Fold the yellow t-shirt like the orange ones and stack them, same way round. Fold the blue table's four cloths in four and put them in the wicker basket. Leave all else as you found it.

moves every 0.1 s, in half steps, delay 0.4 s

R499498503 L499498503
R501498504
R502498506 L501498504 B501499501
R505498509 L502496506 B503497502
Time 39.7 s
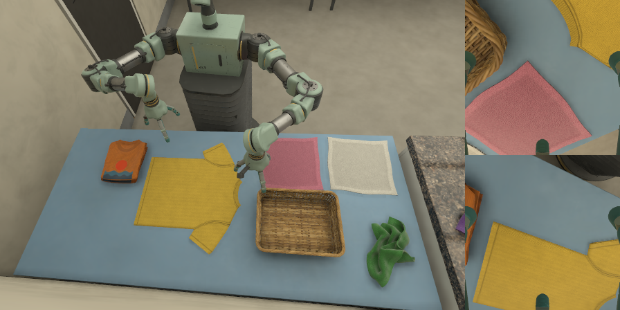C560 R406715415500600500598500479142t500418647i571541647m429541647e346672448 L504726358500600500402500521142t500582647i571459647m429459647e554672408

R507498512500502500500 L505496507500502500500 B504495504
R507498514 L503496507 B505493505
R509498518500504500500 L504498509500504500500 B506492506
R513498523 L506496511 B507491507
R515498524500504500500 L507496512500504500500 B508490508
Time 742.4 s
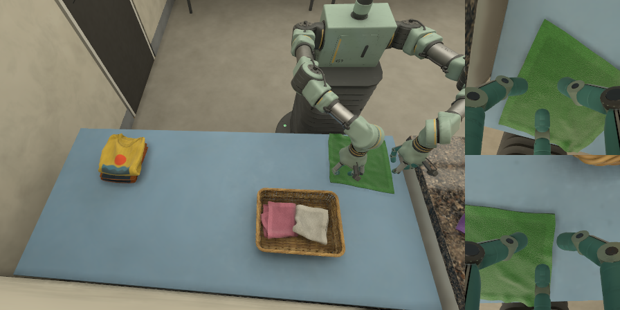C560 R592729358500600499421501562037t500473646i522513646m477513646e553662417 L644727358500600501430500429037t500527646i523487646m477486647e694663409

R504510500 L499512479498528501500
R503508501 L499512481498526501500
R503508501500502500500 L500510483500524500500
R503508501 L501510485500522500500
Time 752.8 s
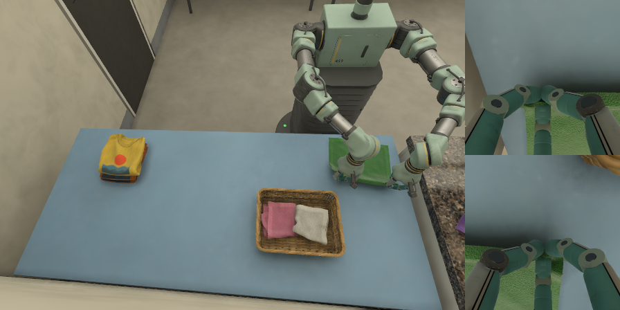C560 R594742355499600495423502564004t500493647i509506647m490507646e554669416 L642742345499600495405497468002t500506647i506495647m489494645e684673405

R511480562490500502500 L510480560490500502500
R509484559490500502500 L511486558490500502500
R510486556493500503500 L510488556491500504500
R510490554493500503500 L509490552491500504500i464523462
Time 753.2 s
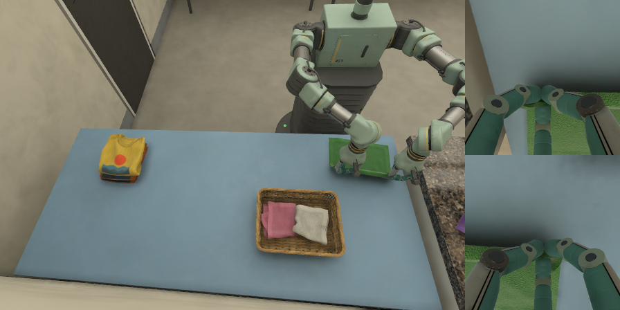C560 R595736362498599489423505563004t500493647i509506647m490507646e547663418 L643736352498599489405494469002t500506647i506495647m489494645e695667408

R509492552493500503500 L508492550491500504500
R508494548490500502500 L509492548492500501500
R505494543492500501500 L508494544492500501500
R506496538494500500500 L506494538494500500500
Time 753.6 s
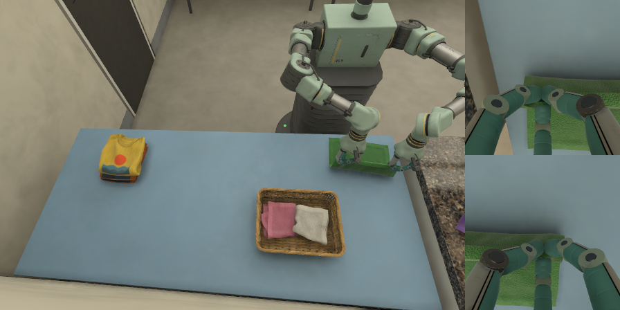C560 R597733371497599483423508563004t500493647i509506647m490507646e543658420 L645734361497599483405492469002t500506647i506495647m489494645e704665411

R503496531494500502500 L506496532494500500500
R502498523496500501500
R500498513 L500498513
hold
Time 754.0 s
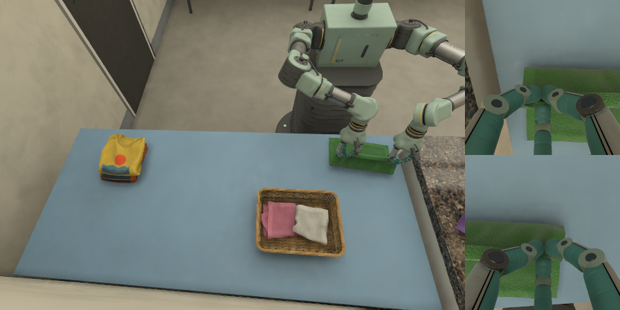C560 R598733379495598479422510562004t500493647i509506647m490507646e540656422 L646733369495598478406489469002t500506647i506495647m489494645e711664414

hold
L499498503
hold
R501500508498500501500 L501500508498500501500
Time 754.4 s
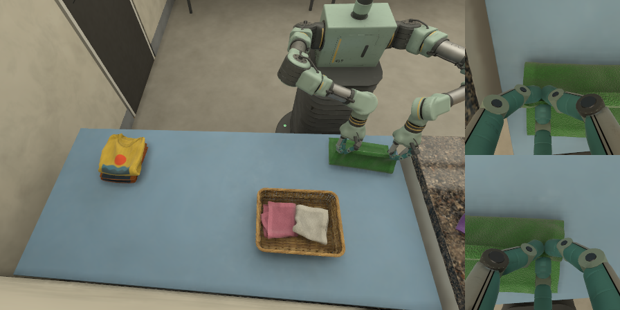C560 R599733382495597476422511562004t500493647i509506647m490507646e540654422 L647732372495597476406488470002t500506647i506495647m489494645e713664415

R503502518494500500500 L503504518494500502500
R505508530488498502500 L505510530488500502500
R505514543484498502500 L507514542484500504500
R508522548482498503500 L508522550482500504500
R507528553480500503500 L508528555481500505500
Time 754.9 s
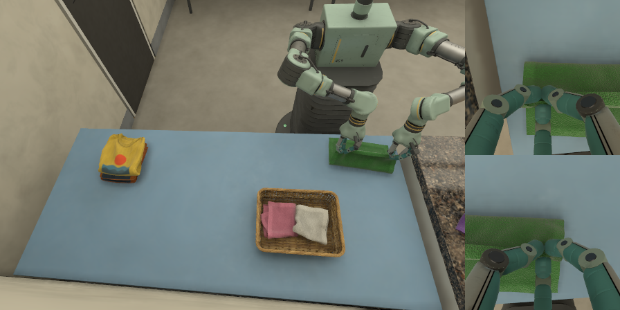C560 R599733383495597476422511562004t500493647i509506647m490507646e540654422 L647733373495597476406487470002t500506647i506495647m489494645e713664415

R507536553480500503500 L507536553481500505500m534519469
R506542551482500503500m535479467 L506542551481500505500
R505546547484500504500 L505544547484500504500
R505544543486500503500 L504544544486500503500
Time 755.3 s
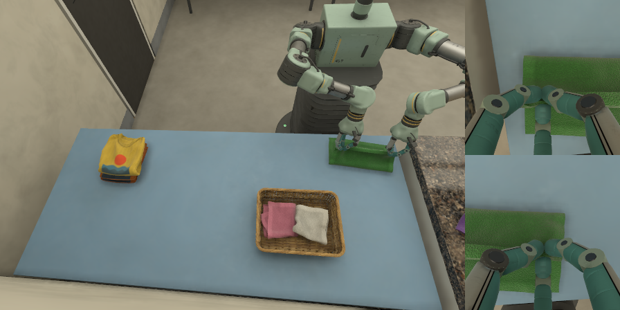C560 R600735389494594468422515560004t500493647i509506647m490507646e540654422 L648735379493594468406483471002t500506647i506495647m489495645e718665417

R506542538488500502500 L503540537488500502500
R505536530490500502500 L503534531490500502500
R502526523 L502526523
L501514515
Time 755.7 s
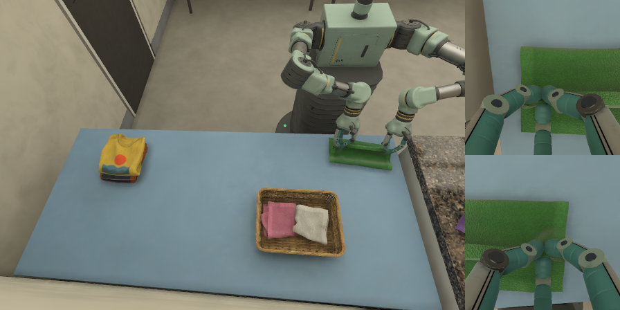C560 R602742396492591459421520559004t500493647i509506647m490507646e543656421 L650742386490591459406478473002t500507647i506495647m489495645e722670419

hold
hold
hold
hold
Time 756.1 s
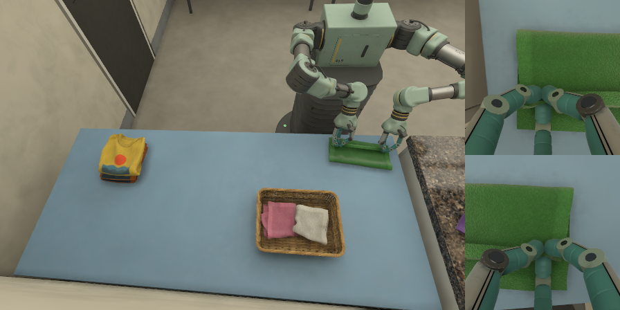C560 R603748400491588454421522558004t500493647i509506647m490507646e548660419 L650748390489588454407475474001t500507647i506495647m489495645e723675419

hold
hold
R498498501
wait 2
R498502507498500501500 L500500504497500499500
R499506513 L499504509497502499500
R500512517 L500510513
R501514519498502501500 L499514513497504499500
R501516515 L500514513
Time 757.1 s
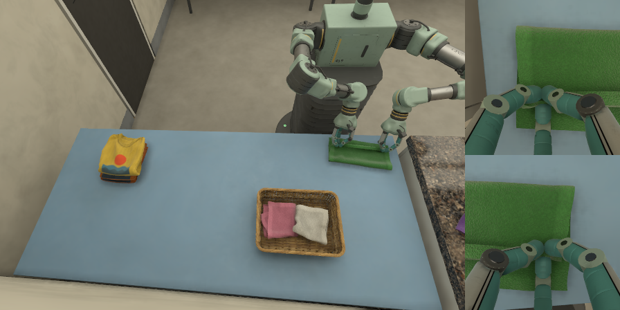C560 R602748400491588454421522558004t500493647i509506647m490507646e548660418 L650748391490588454407475474001t500507647i506495647m489495645e723676419

R500514513 L500514511
R501510508
L500504504500500500500
hold
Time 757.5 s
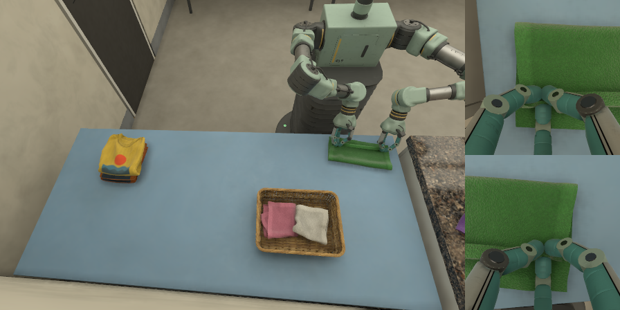C560 R603750402490588453421522558004t500493647i509506647m490507646e550662418 L651750392490588453406476475001t500507647i506495647m489495645e723677419

hold
hold
hold
hold
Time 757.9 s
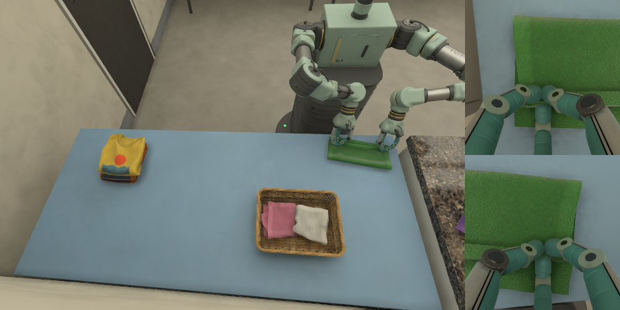C560 R603752403490588453422522558004t500493647i509506647m490507646e551663417 L651752393489588453406476476001t500507647i506495647m489495645e723678419

L498498501
hold
hold
L498500501
hold
hold
L499500503
hold
L499502503
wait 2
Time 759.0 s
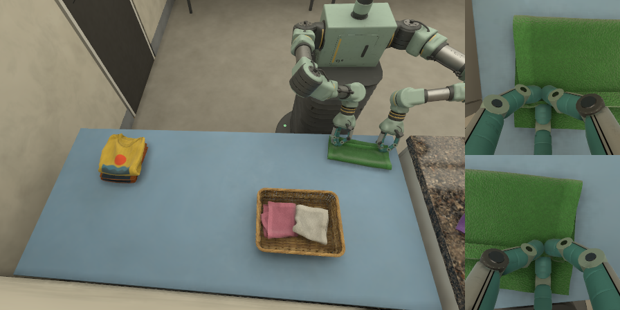C560 R603752404490588453422522558004t500493647i509506647m490507646e551663417 L651752393489588453406475476001t500507647i506495647m489495645e723679419

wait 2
R496494501 L498492501
R498486501 L499484498
R498480501 L499476498
R498474501 L499474496
R499474503500502500500 L497474499500502500500
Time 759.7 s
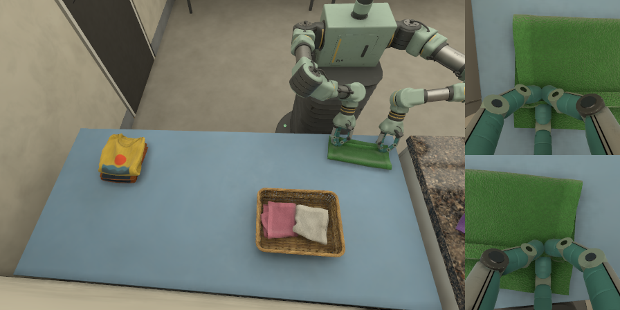C560 R603752404490588453422522558004t500493647i509506647m490507646e551663417 L651753393489588453406475476001t500507647i506495647m489495645e723679419

R500474506 L498476501
R502478512500506500500 L499478503500506500500
R503480518500506500500 L499482503500506500500
R503486520500508500500 L499488503500508500500
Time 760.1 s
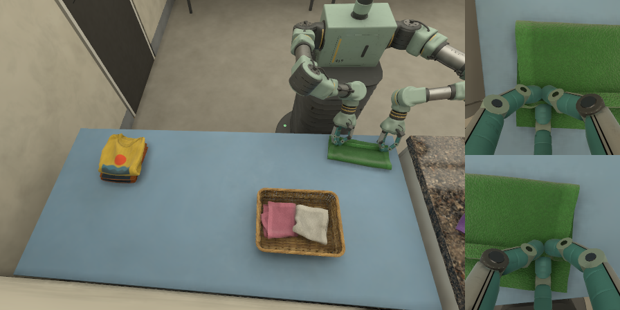C560 R603749403490588453422522558004t500493647i509506647m490507646e551662418 L651750392489588453406476476001t500507647i506495647m489495645e724677419

R503492520 L500494504500506500500
R504502516500504500500 L500500504
R502510512 L500506506
R501516508 L498510507
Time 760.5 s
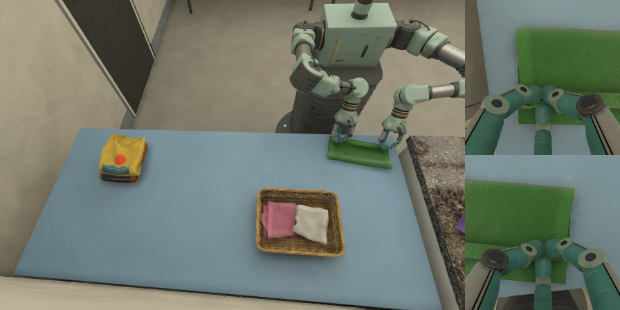C560 R603746405489588454423522560004t500493647i509506647m490507646e551659418 L651747392488588454406475478001t500507647i506495647m489495645e725675420

R498516507 L498512507
R500512504
hold
hold
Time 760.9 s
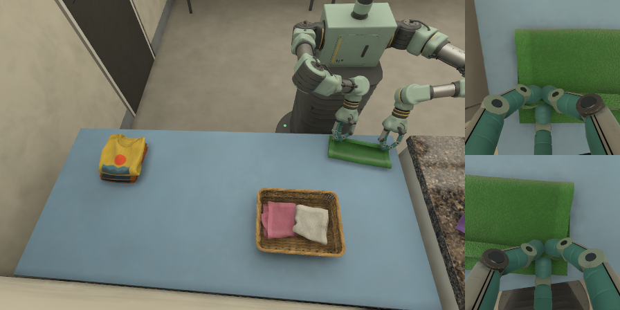C560 R604747407488588454425522562004t500493647i509506647m490507646e553659418 L651747392487588454405475480001t500507647i506495647m489495645e725675420

hold
R498504501 L499504503
R498510501 L499510503
R496514501 L499514503
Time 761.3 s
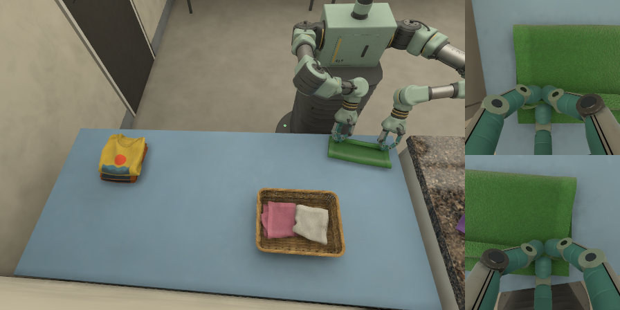C560 R604749407487588454425522562004t500493647i509506647m490507646e554661417 L651749393487588454405475480001t500507647i506495647m489495645e725676420

R497516503 L498516501
R497512503 L498512501
R499510503 L498510501
hold
L499502503
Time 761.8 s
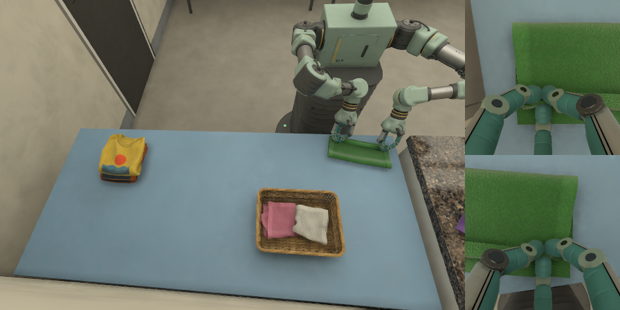C560 R604750407488588454425522562004t500493647i509506647m490507646e554662417 L651750393487588454405475480001t500507647i506495647m489495645e725677420

hold
hold
B497500500
B488500500
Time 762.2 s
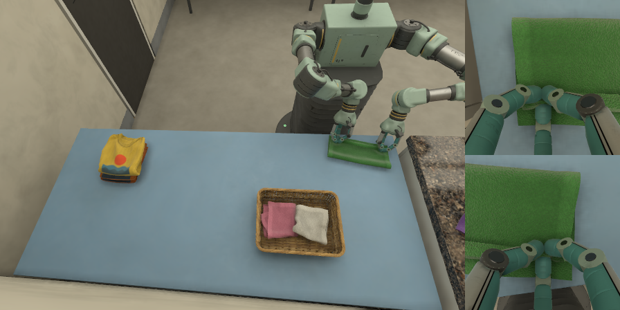C560 R604752408488588454425522562004t500493647i509506647m490507646e555664417 L651752393487588454405475480001t500507647i506495647m489495645e725679420

B480500500
B481500500
hold
hold
hold
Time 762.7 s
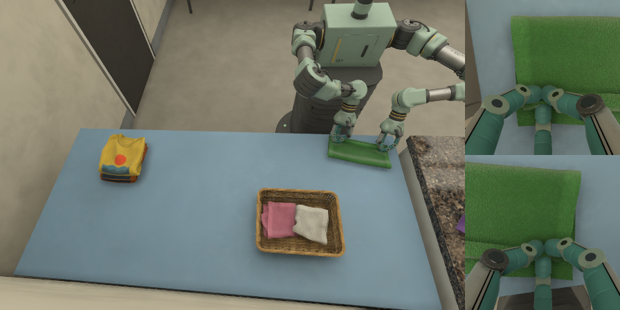C560 R604753408488588454425522562004t500493647i509506647m490507646e555664418 L651753394487588454405475480001t500507647i506495647m489495645e725679421

hold
hold
Ri463478463
hold
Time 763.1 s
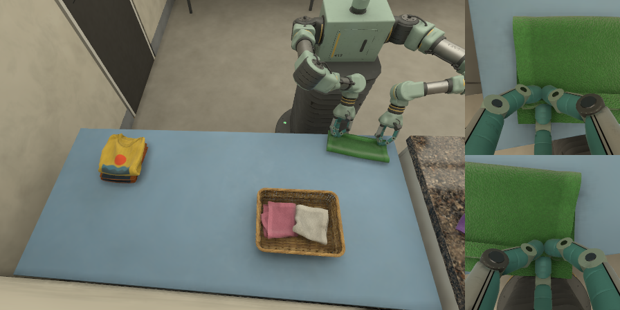C560 R605752415487588453425522562004t500493647i509506647m490507646e555664423 L652752401487587453405475481001t500507647i506495647m489495645e726679427

hold
hold
R498494501 L498494501
R499492503 L499490503
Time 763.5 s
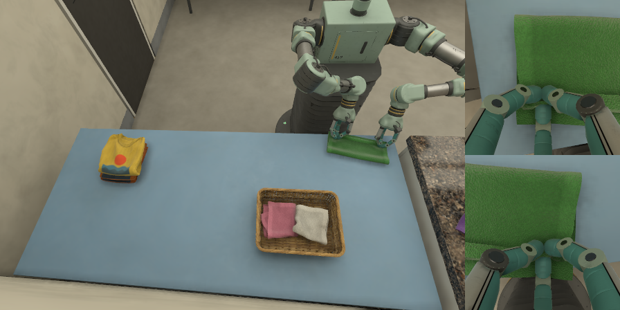C560 R605752413487588454425522562004t500493647i509506647m490507646e555664423 L651752399487588454405475480001t500507647i506495647m489495645e726679426

R499488503 L499488503
R499488503 L499488503
L498490501
hold
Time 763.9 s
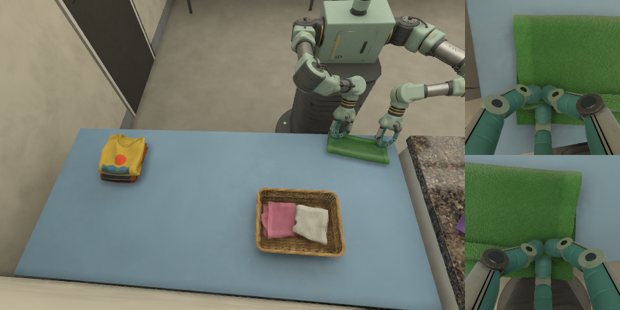C560 R605752414487588454425522562004t500493647i509506647m490507646e555664423 L651752399487588454405475480001t500507647i506495647m489495645e726679426

hold
L499496503
hold
hold
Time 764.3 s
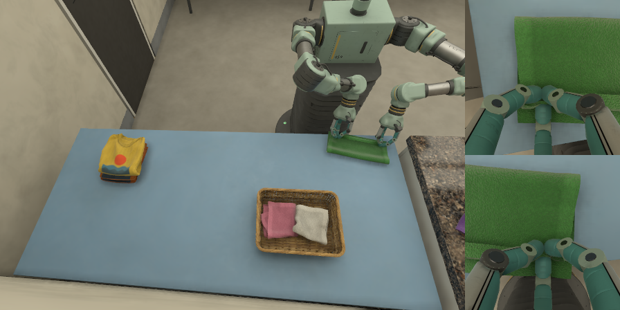C560 R605751414487588454425522562004t500493647i509506647m490507646e555663423 L651751399487588454405475480001t500507647i506495647m489495645e726678426

Rt500529479i466480468m532481472 Lt500472479i468520468m531517474
Rt500511490i483489485m516490487 Lt500490491i485510486m516508489
Rt500489498i506502497m495502499 Lt500512499i508497498m496496500
Rt500481499i514508499m487507501 Lt500520500i517491500m488492502
Rt500480501i516510501m485510503 Lt500521501i519489501m486489503
Rt500487501i513508502 Lt500513501
Rt500496501i505503501m495503501 Lt500503500i506497501m495497501
